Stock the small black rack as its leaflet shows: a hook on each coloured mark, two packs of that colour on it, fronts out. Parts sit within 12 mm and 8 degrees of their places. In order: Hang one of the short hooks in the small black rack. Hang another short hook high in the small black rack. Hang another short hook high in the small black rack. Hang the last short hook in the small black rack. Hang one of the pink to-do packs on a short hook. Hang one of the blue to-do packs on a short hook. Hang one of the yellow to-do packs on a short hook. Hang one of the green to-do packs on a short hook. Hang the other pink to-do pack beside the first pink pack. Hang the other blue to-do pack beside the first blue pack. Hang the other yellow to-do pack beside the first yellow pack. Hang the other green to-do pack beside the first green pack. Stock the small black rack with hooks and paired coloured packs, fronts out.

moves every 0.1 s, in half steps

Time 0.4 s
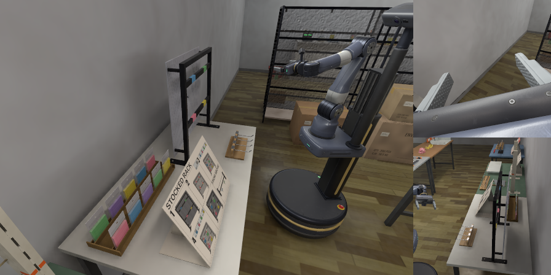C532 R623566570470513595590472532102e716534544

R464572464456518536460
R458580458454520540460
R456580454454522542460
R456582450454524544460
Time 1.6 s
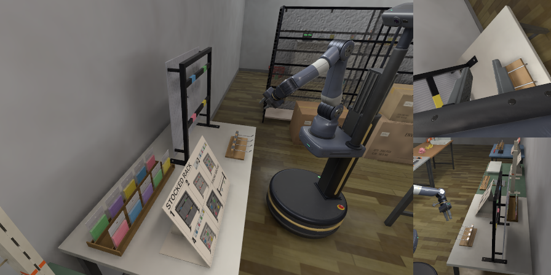C532 R592619534471571564563564457035e677536527

R447574439458530544500
R447574437458530542500
R445572437458530542500
R445570437456532540500
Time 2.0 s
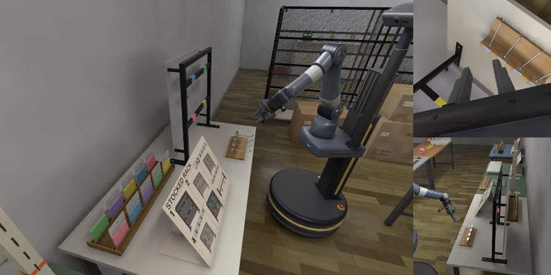C532 R580636520460578548530560426035e666540522

R447568437454532540500
R445568437454530538500
R445566437454530536500
R443564437452530536500
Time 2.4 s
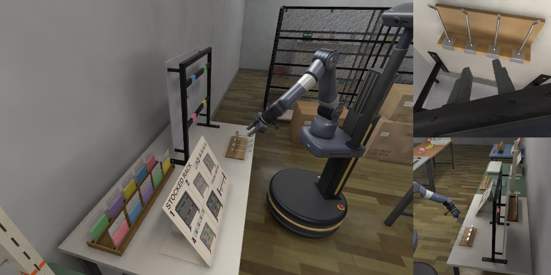C532 R568651506448580532495534406035e656547516

R443562437450530534500
R451554444455524528500
R462542456465518520500
R475526473477512513500
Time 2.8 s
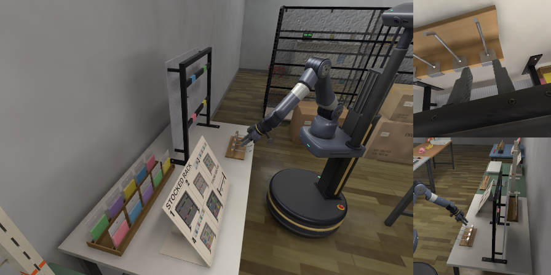C532 R558662495439577518475503403035e646555510

R490508490490504506500
hold
hold
hold
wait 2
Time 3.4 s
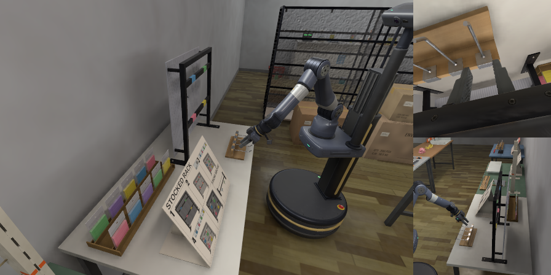C532 R557662494438577517474500403035e645556510

R502496504
hold
hold
R500502500500500500486
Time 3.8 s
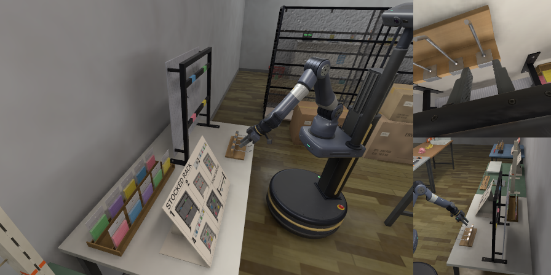C532 R557662494438577517474500403035e645556510

R494524500
R490546500
R486554501
R486546503
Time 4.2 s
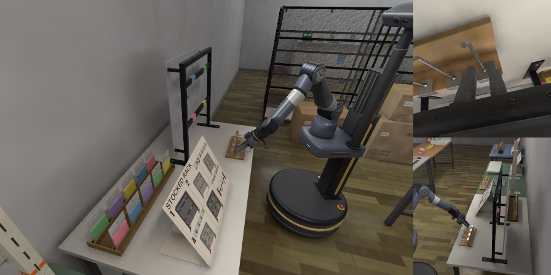C532 R554672494438577517474500403021e640561508

R492528504498500502500
R498512504
hold
hold
R502498502500500500480
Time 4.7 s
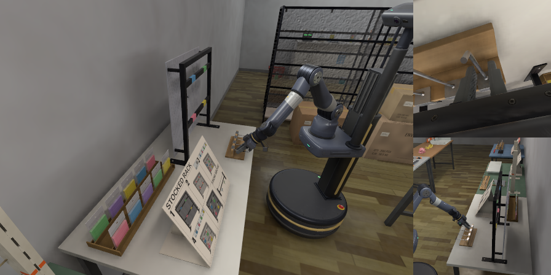C532 R553674494437576516474499403021e638564508

hold
hold
hold
hold
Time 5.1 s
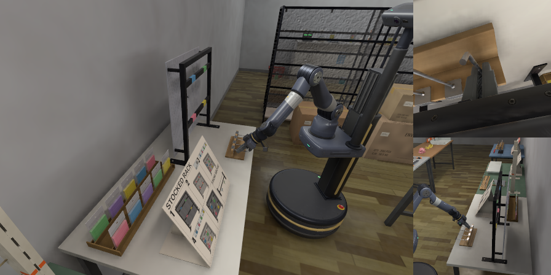C532 R553674494437576516474500403004e638564508

hold
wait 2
R500472500
R500444502
R498426506500500502500
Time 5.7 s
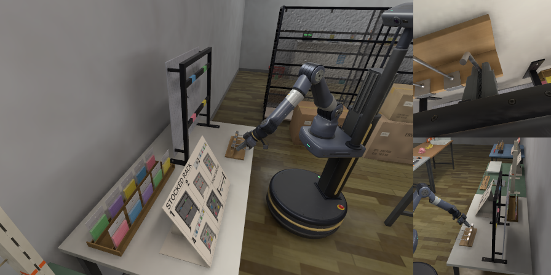C532 R553671494437576516474500403004e640561509

R491424516500500504500
R472422547502500506500
R452426580502500506500
R439436599502502508500
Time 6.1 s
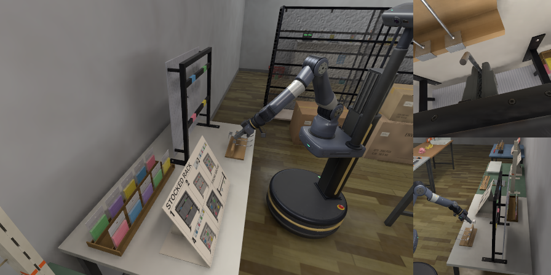C532 R547653504435574517474499403004e645554516

R433440605504502510500
R433440603505500512500
R433436603505500514500
R437432601503500516500
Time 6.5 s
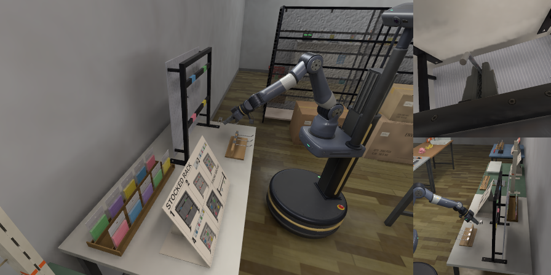C532 R532640525429568519474500403004e643553527

R439430601503500518500
R443432603503500518500
R445438603505500518500
R454450584505500516500
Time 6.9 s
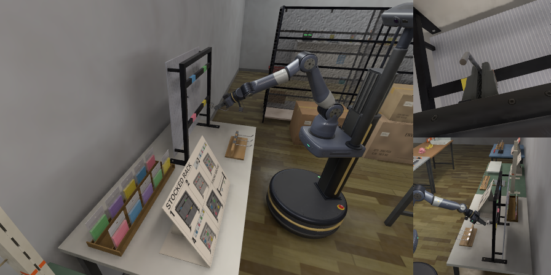C532 R519626548421558520474499403004e641554537

R463460562503500512500
R480476533502500508500
R495492512
hold
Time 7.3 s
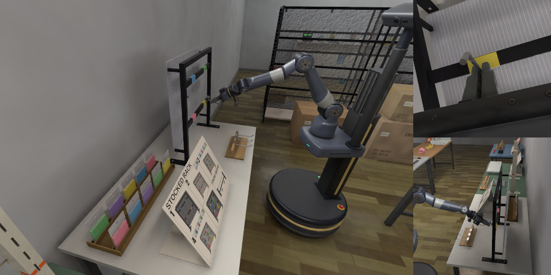C532 R514621556418553521475499403004e639556540

R502498500
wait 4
R502498498
R504498498
hold
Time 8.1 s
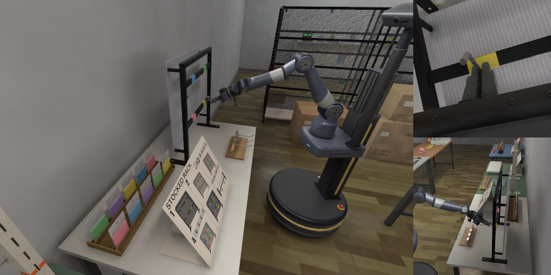C532 R514621556418553521474499403004e639556540

R502498500
hold
hold
R494506506
R484514509
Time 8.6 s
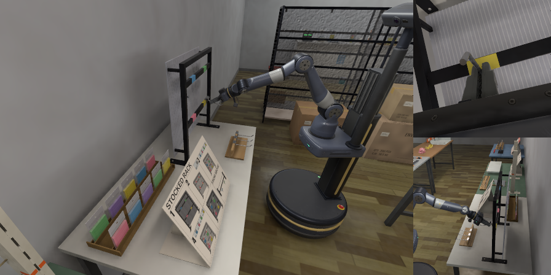C532 R513622556418553521474499403004e638556540

R480512509
R482502509500502498500
R490496508499502488500
R498494504495502476500
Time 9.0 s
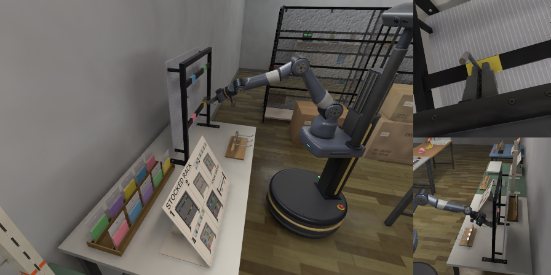C532 R509623557422559521474500404004e635560541

R498494502491500470500
R498494502490500467500
R498494504491500470500
R498494502491500472500
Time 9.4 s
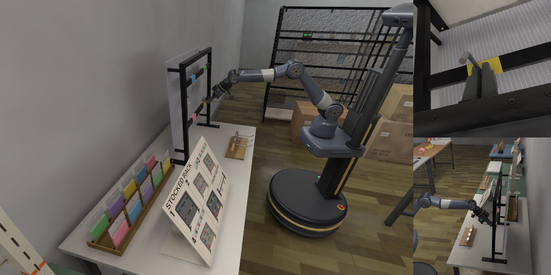C532 R510622557437576517474500403004e630565542

R500506502495500484500
R502520502
R502528500
R502524500
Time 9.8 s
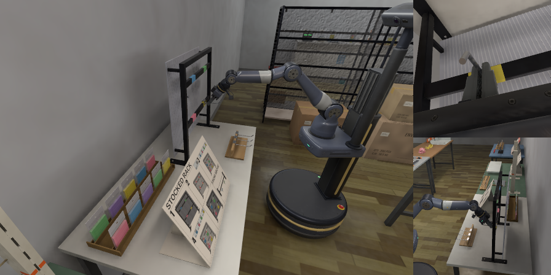C532 R510626557442580515474500403004e627569542

R504514500502500504500
R504506502502500506500
R504500500
hold
hold
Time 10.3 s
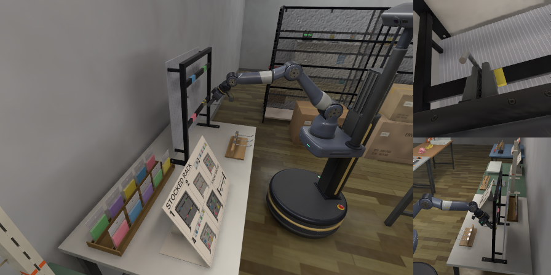C532 R510627557440578516474500403004e628567542

R504500500500500500524
hold
R502498500
hold
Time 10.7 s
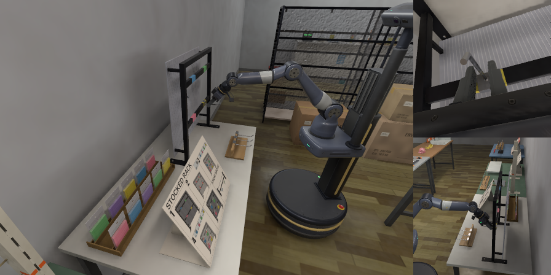C532 R510628557440578516474500403026e628567542

hold
hold
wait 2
R520484495
R541468490
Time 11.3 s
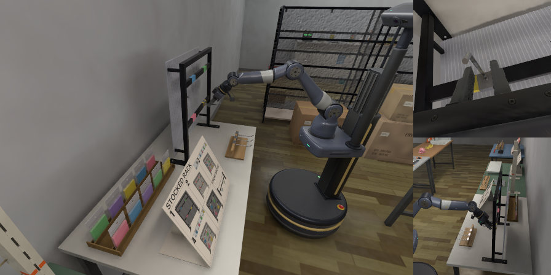C532 R511627557440579516474500403028e629566542

R551450486498500502500
R557448487496498504506
R575454484492492506500
R593474480490490506500
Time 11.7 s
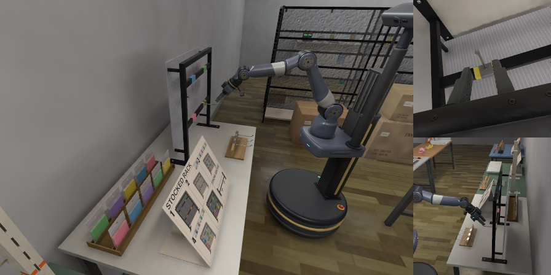C532 R524617553437577512477496403034e643553541

R593520480490490506500
R581564480490492504500
R565588481492494504500
R553590483494496504500
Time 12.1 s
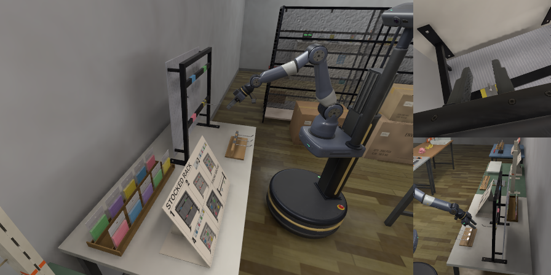C532 R543630549434575502484488402034e654545541

R537574486
R523552487498498502500
R512526493
hold
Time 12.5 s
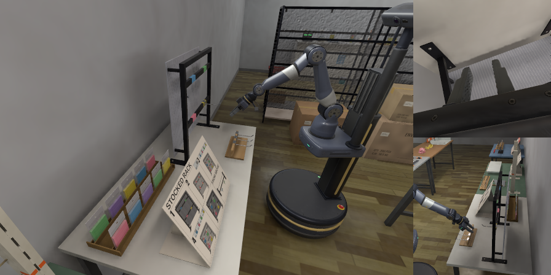C532 R547640547433574500485486402034e653545541

R502500500
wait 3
R502494500
R502482500e500484500
R502466500e500466500
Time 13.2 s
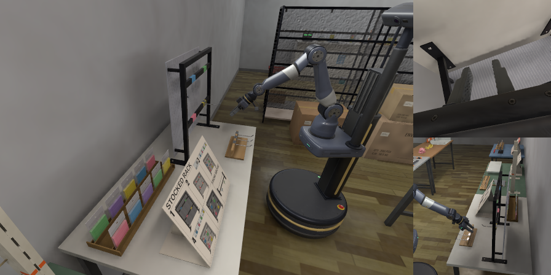C532 R547638546433574500485486402034e653544541

R500452502e500456500
R502446502e504454500
R502448500e504456498
R502456500e500458500
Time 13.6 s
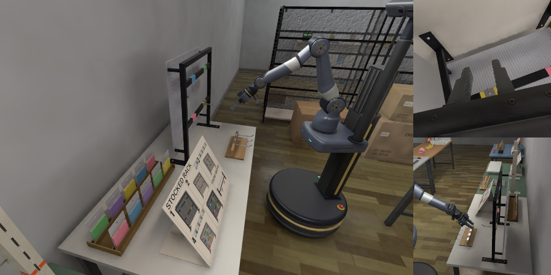C532 R547627547433574500485486402034e654534541

R500458500e498458500
R502460502e498458500
R502468500e494462500
R502484500e494478500
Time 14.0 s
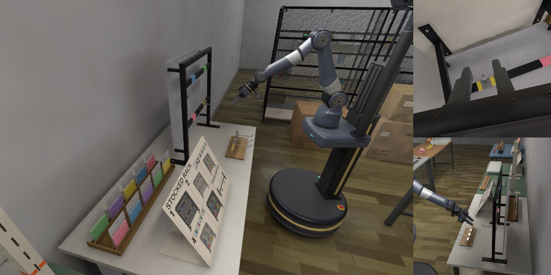C532 R547619547433574500485486402034e653526541

hold
hold
hold
hold
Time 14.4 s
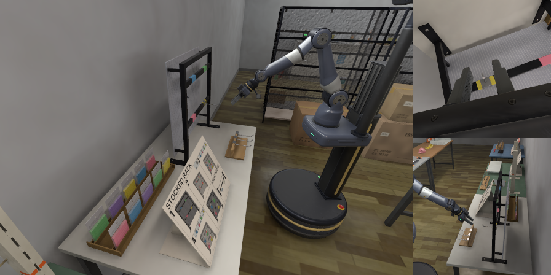C532 R547619546433574500485486402034e653525541

R514524495500500502500
R529550489502502504500
R537566486504502504500
R541572482504502504500
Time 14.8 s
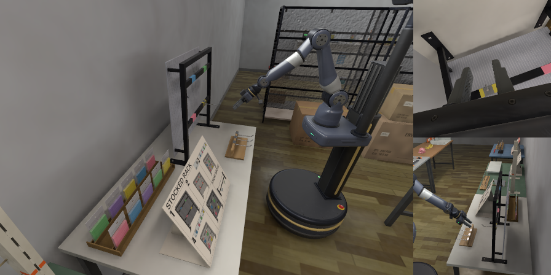C532 R551628544431573501484487402034e651526540

R545576482504504504500
R547576482508506504500
R547576482510506502500
R549582480512508501500
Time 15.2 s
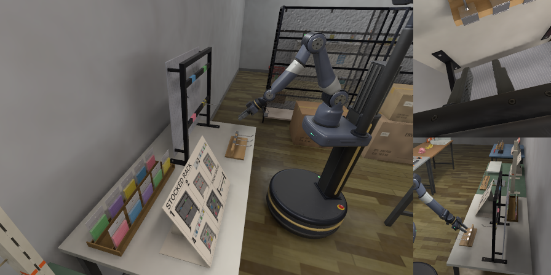C532 R561645540429570507481491402034e644531537

R551582478512510501500
R547570482512510501500
R537552488510508500500
R520526493
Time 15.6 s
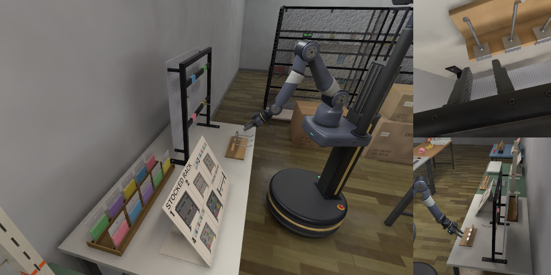C532 R570660536430569518474500403034e635539529

hold
hold
hold
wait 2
R498500502
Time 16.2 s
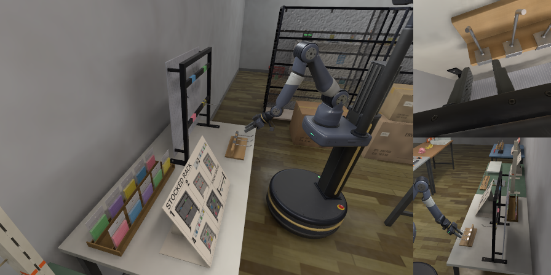C532 R571661536430569519474500403034e634540528

hold
hold
R502498500
hold
R500502500500502500486
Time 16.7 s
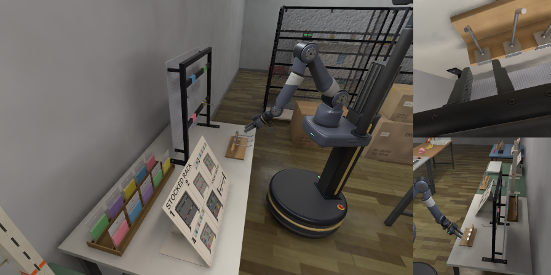C532 R571662536430569519474500403034e634540528

R490524504
R478548507500500498500
R474556507
R480550507
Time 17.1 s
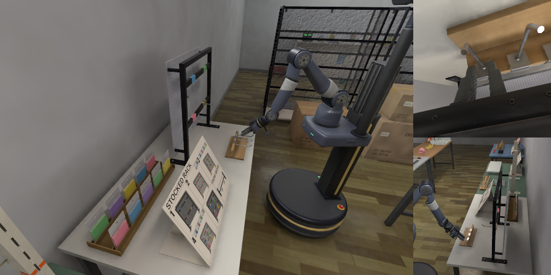C532 R566672537431570519473500404020e628548528

R490530506
R496512504
hold
hold
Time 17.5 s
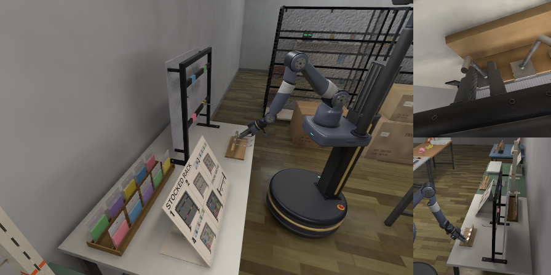C532 R565674538431570519473500404020e625552528

R502498500500500500480
hold
hold
hold
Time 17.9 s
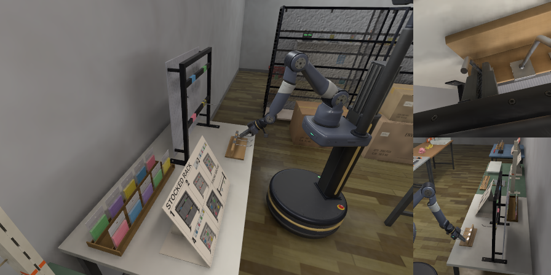C532 R565674537431570519473500404004e625552528

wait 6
R504500502
hold
hold
hold
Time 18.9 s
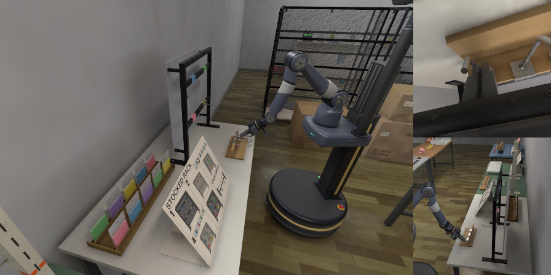C532 R565674538431569519474500404004e625552528

R502474500
R502446502
R502428504
R508422508498498500500
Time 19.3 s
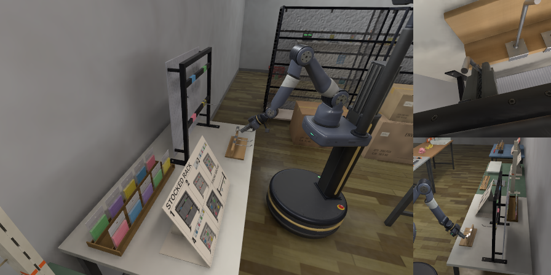C532 R565663538431570519474500404004e631544529

R517406521498494498500
R528392537496494496500
R540390552496494496500
R549396564498494496500
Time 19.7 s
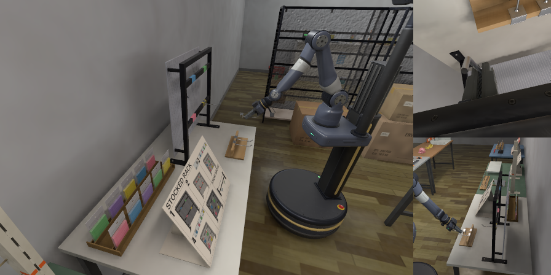C532 R572641547432572514479499402004e650527537

R557408573500496494500
R562416577500496494500
R566424579498496496500
R570426581498496498500
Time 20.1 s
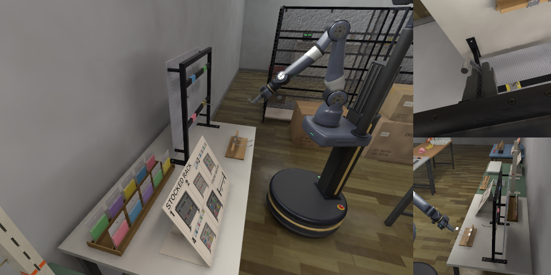C532 R585622563434574511482498402004e674516543

R570426581500496500500
R568426579500496502500
R565426573500496504500
R557426565502496506500
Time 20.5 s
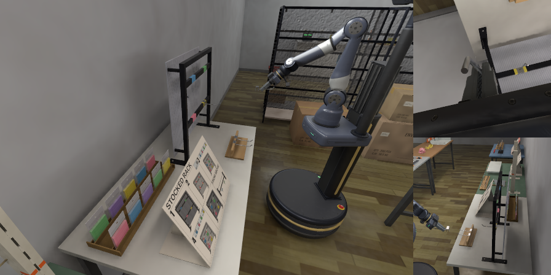C532 R600606579431572508486498401004e695512540

R542442548502496506500
R525462529502498504500
R511480515
R502492506500500502500
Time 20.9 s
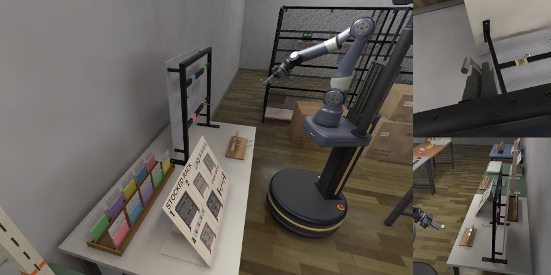C532 R605599585429570508488499401004e701512536

hold
hold
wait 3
R498502500
hold
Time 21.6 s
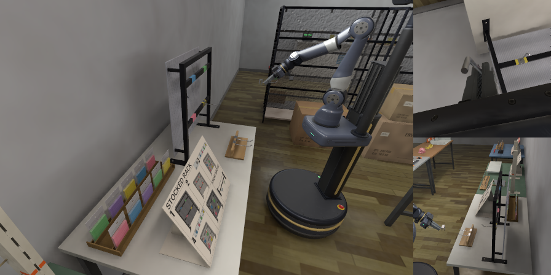C532 R604599585429570507488498401004e701512536

R500500500
hold
hold
B501501500
B503504499
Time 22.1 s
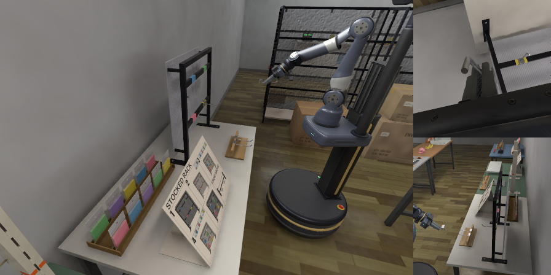C532 R604599585429570507488498401004e701512536

B507509497
B512515495
B516519494
B519524492
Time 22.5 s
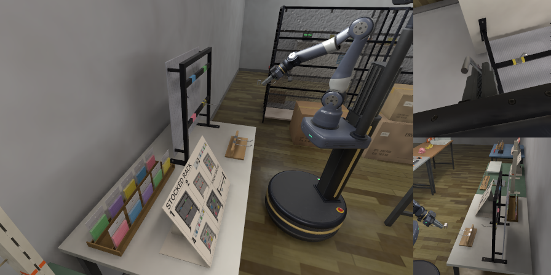C532 R600599579429570508486498401004e696512531

B522528491
B526532489
B530536488
B533539487
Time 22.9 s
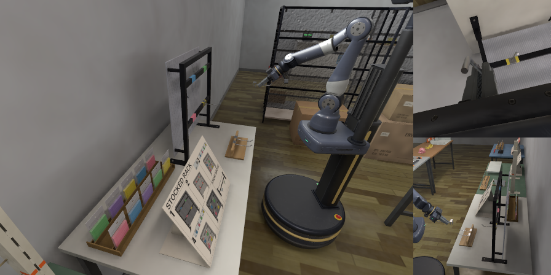C532 R591599570429570510483498401004e685512517

B535542486
B538546485
B540549484
B542551484
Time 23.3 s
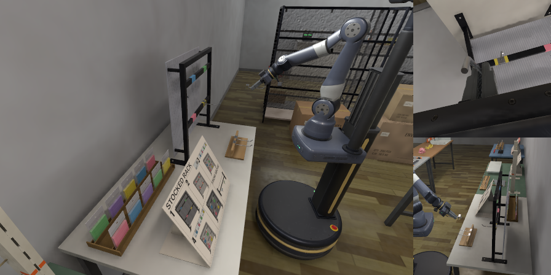C532 R575599554430570514478498402004e669512499

B544553483
B545554482
B547555481
B547556481
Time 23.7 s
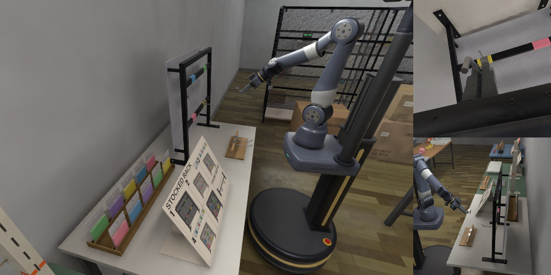C532 R559599539431570518474498404004e647512477

B547556482
B546556482
B546556482
B546555481
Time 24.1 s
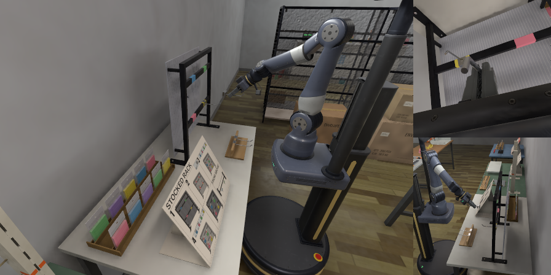C532 R536599521432570522468498405004e624512456

B545554482
B543552483
B541550484
B540547484
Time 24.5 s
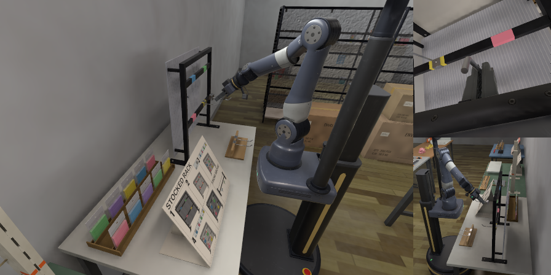C532 R517599507433570525463498407004e601512438

B537544485
B534541486
B531539488
B528535489
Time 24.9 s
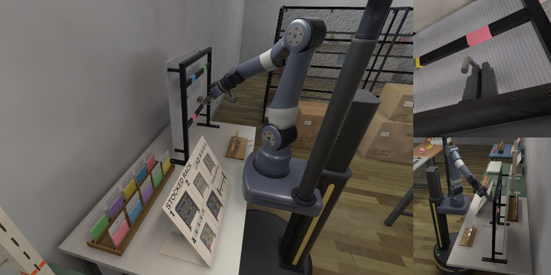C532 R502599498434570528459498409004e582512424

B525530490
B522526491
B518522493
B514517495
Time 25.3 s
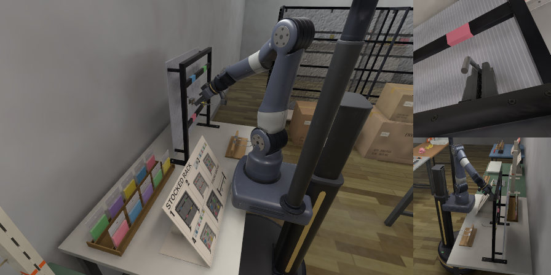C532 R492599492435570530457498410004e570512416

B510512496
B506507497
hold
hold
